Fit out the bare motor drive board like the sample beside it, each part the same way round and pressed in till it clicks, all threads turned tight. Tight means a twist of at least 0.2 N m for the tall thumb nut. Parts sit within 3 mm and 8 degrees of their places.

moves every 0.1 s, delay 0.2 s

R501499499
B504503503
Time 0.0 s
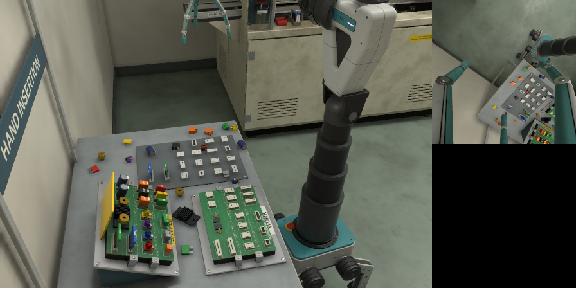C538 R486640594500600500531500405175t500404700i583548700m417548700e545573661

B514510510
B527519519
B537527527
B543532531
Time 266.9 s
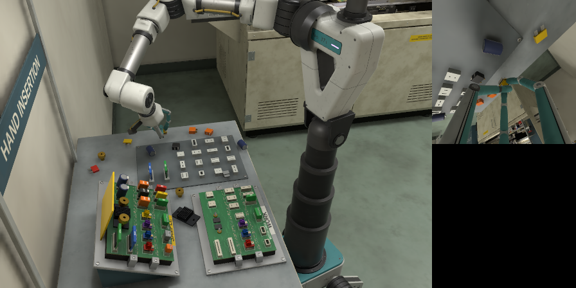C538 R449709541509580559473445579014t500515689i512506700m490506701e464601571

R501517512517505518500
R501524508512503513500
R501528504
R502522502
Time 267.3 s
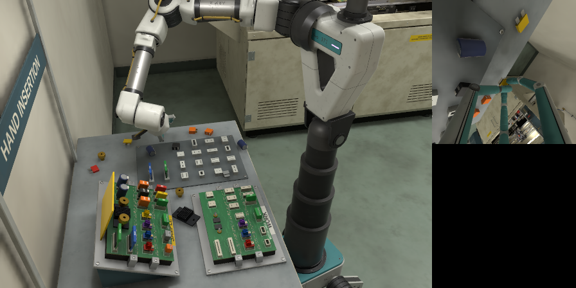C538 R449712547497566575492425565014t500515689i512506700m490506701e461604560

R501514500
hold
hold
R502499499
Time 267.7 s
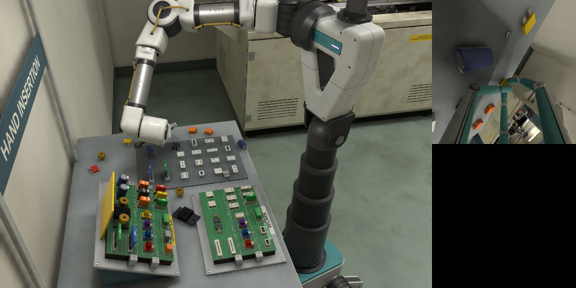C538 R448718548495562578496422562014t500515689i512506700m490506701e461610554

hold
hold
hold
Ri503502500m497502499
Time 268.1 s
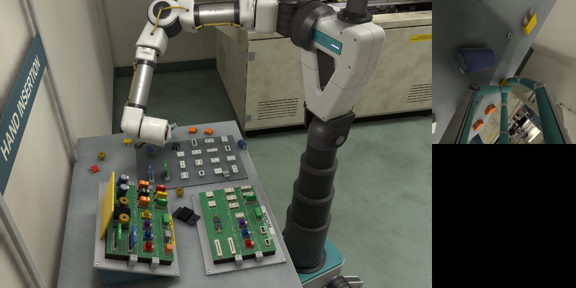C538 R448719548495562578496422562014t500515689i512506700m490507701e461611554

Ri503502499
R501499500
Ri503502500m495503500
Rm496502500
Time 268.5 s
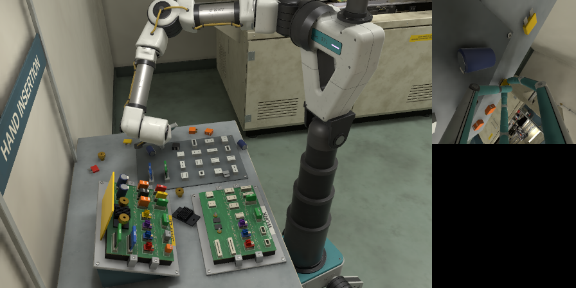C538 R448719548495563578496422562018t500515689i514508700m488508700e461611554

hold
Ri501501500
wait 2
R501486494498502501500
R501475490496505502500
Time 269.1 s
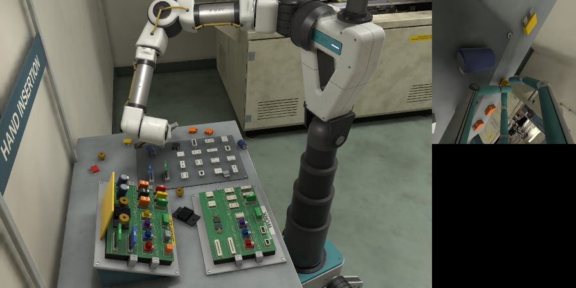C538 R448719548495563578496422562023t500515689i517510700m483510700e461611554

R498473491492513505500
R496481498488520507500
R494489504486526509500
R493493507485530509500
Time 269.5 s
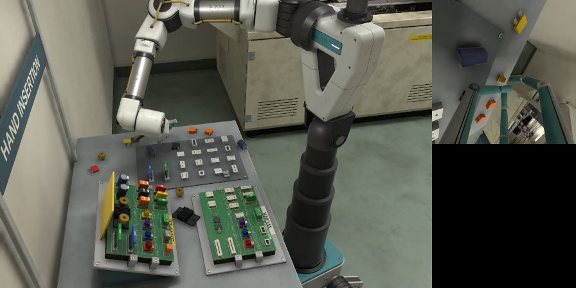C538 R448713545499567575503425567023t500515689i517510700m483510700e461607557

R493494507486532508500
R493494507487533506500e511497536
R493495507489533505500e511499532
R493495507490534503500
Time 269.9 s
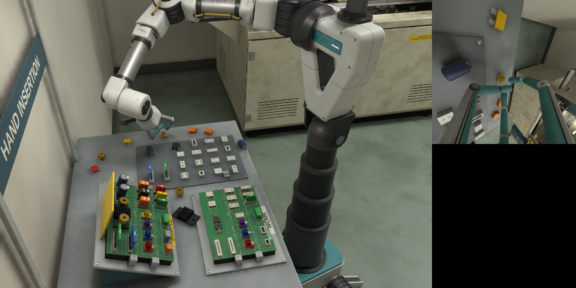C538 R447712546515578560532438572023t500515689i517510700m483510700e463605570

R493496507492535502500
R493496508493535500500
R493496508495535498500
R494496508496534497500
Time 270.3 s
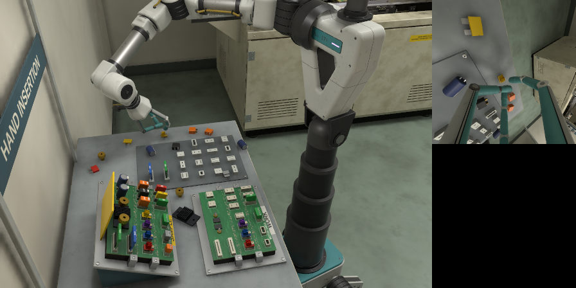C538 R445711547532585543560447560023t500515689i517510700m483510700e467605579

R494496507498532495500
R495497507499531494500
R495498506500528493500
R496498505500526493500
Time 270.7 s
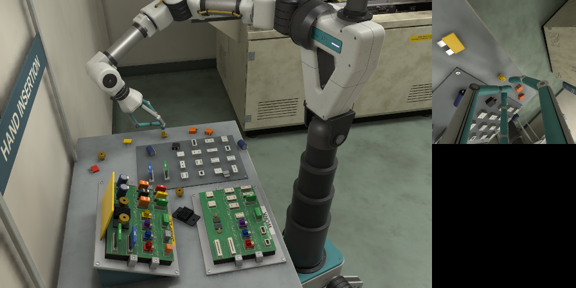C538 R444710549548584524576446537023t500515689i517510700m483510700e469609585

R496498504501523493500
R497499504502520493500
R500505503502516494500
R504510502501511496500
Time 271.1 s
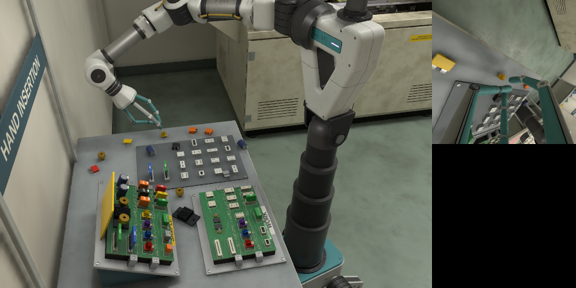C538 R443710549559580509579440514023t500515689i517510700m483510700e470613586

R505510501501506498500
hold
hold
hold
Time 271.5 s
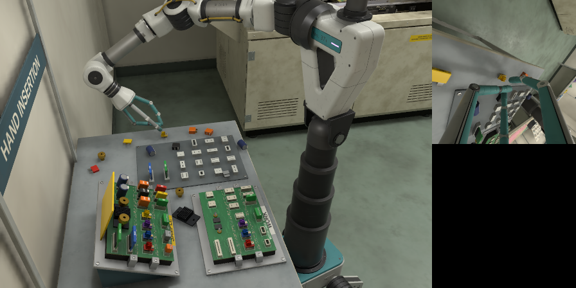C538 R443713550564577503577436503023t500515689i517510700m483510700e470616585

hold
Rt500498501i499499500m501499500
hold
Rt500498501
Rm501499500
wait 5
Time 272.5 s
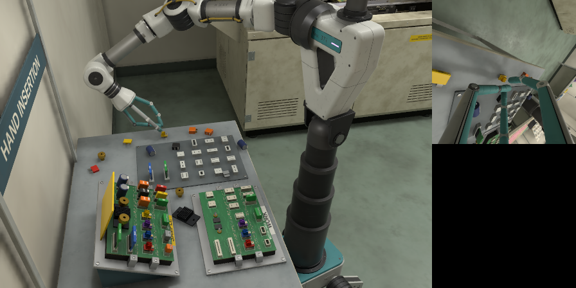C538 R444713550564577503577436503020t500513691i516509700m485509700e470617584

R503503500500499500500
R505508500500497500500
R507512500500496499500
R507513499499496499500
R506511499500497500500
R505509499500498500500
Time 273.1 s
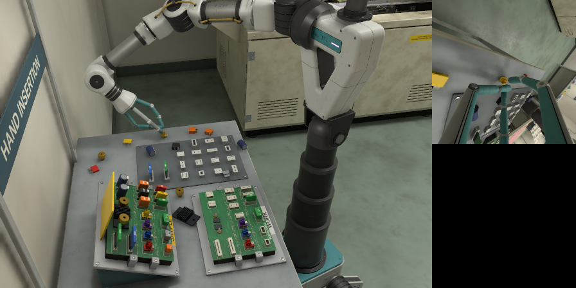C538 R445716550564576504576436505020t500513691i516509700m485509700e469618584

hold
hold
hold
hold
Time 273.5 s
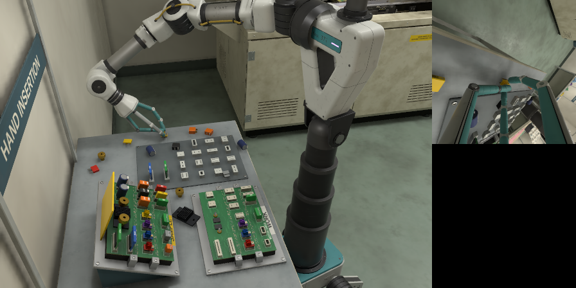C538 R446719550565576506576435507020t500513691i516509700m485509700e469620583

Ri495497501m504497501
hold
Ri494497500m505497500
Ri493496499m507496499
Ri493496498m507496499
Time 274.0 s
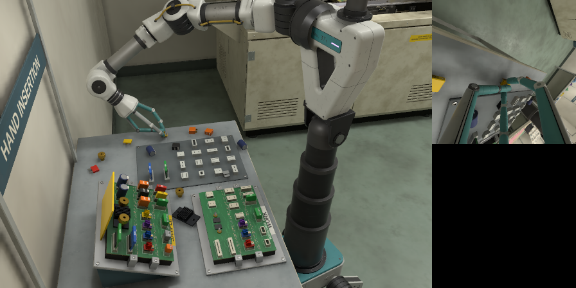C538 R446719550564576506576435507015t500513691i512507701m488507700e469620583

Ri492496498m508497499
R502499500i490496497m509497498
Ri489497496m512497496
Ri488498496m512498496
Rm513499496
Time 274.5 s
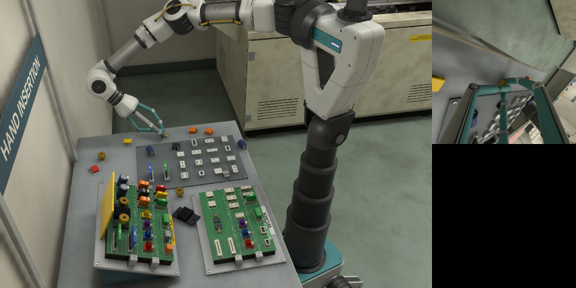C538 R446719550564576506576435507010t500513691i510504701m490504701e469620583

Ri487499496m513500496
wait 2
R501495500
R501491499
R501488499
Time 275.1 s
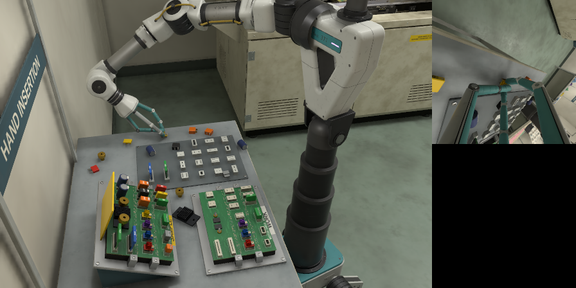C538 R446719550564576506576435507010t500513691i509505701m490505701e469620583

R502487499
R502490500
R502493500
R502496500
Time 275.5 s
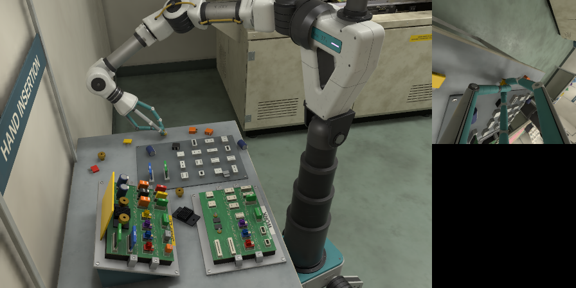C538 R446716550564576506576435507010t500513691i509505701m490505701e469618584

hold
hold
hold
hold
hold
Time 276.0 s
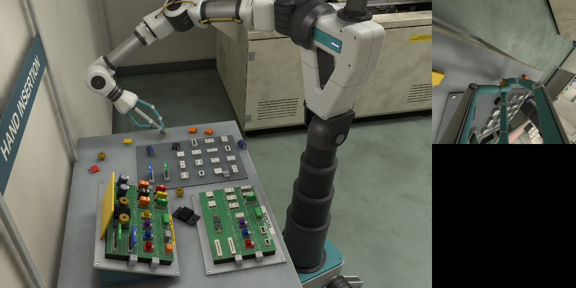C538 R446715550564576506576435507010t500513691i509505701m490505701e470618584

R504485495
R508474488e501486505
R519472470e500484504
R530479452500499500500
R538487438
R542490432
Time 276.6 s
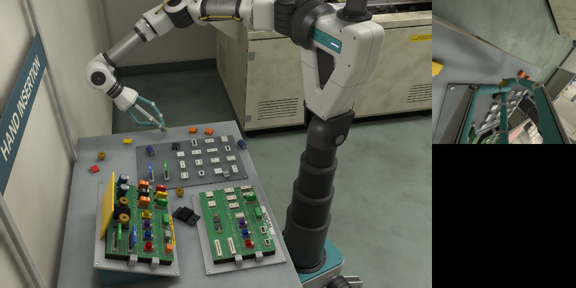C538 R447710547564577506576436507010t500513691i509505701m490505701e470614586

R543492431500499500500
R543492431e491500478
R543492430e489501472
R543492430500499500500e488501467
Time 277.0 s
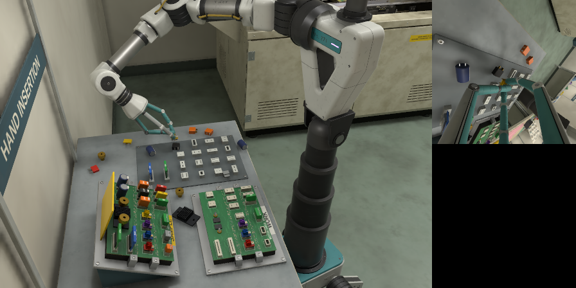C538 R460706527564577507576436508010t500513691i509505701m490505701e468613582

R543492430e488503464
R544492430e489503462
R543492430
R543492431499499500500
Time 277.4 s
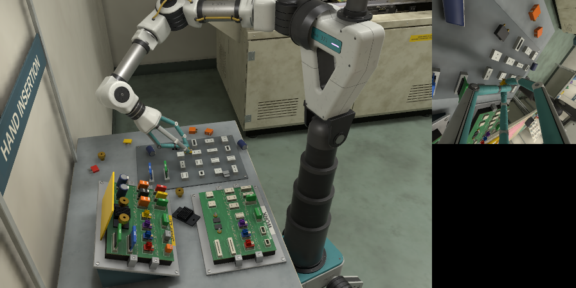C538 R473704505564577508576436509010t500513691i509505701m490505701e464613572

R543493431
R543493431
R543493430
R543492430500499500500e499503441
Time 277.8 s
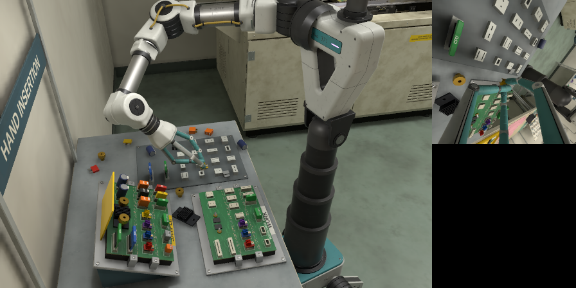C538 R487702483564577509576436510010t500513691i509505701m490505701e461614557

R543492431
R541494433
R537501442
R530509453499500500500
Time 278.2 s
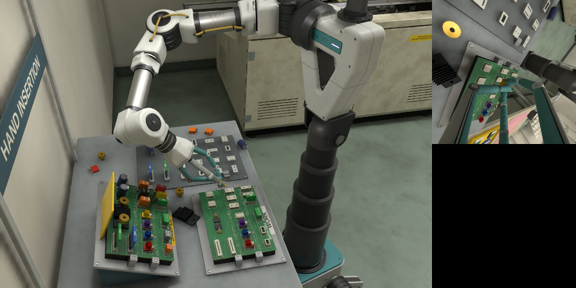C538 R500700461564577510576436511010t500513691i509505701m490505701e461615538

R520518470
R511523484
R504519494
R501512499
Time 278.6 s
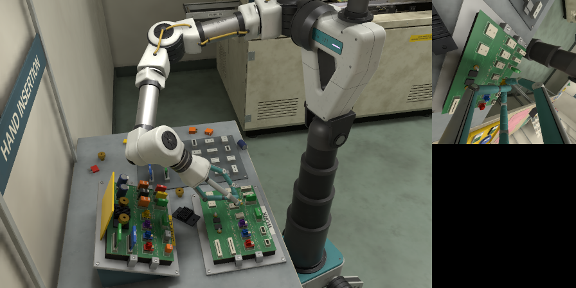C538 R511702445564577510576436511010t500513691i509505701m490505701e464619522

hold
hold
R502499500
hold
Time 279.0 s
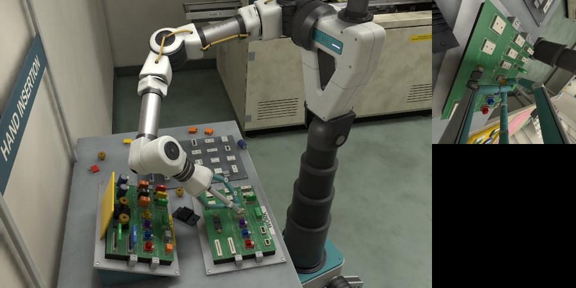C538 R511707443564576509576436511010t500513691i509505701m490505701e464622521

hold
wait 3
R503497500499500507500
R505496500498500514500
R507495500497500520500
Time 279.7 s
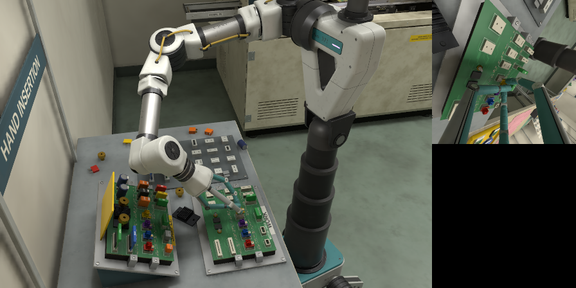C538 R511707443564577509576436511010t500513691i509505701m490505701e464622521

R508496501497500521500
R506498500498500516500
R503501500
R502502500
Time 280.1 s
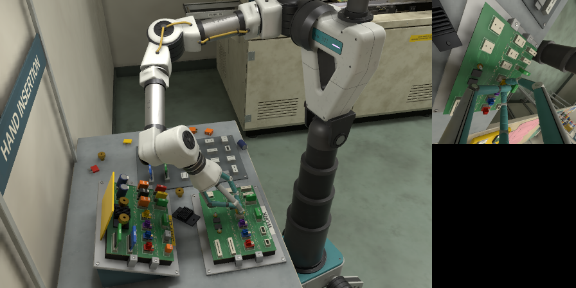C538 R512707443549587507586450513010t500513691i509505701m490505701e463614521

R501502500
R503501500
R504500500
R505500500
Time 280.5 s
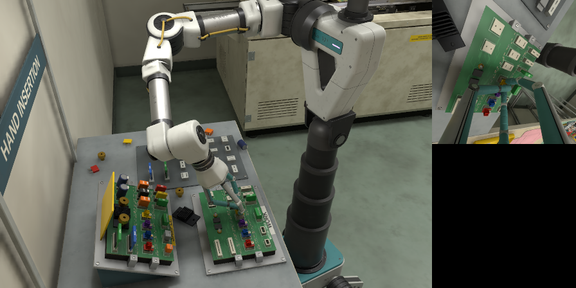C538 R512708443542590506589457513010t500513691i509505701m490505701e463610520

R505500500
R505500500
hold
R501502499501499496500
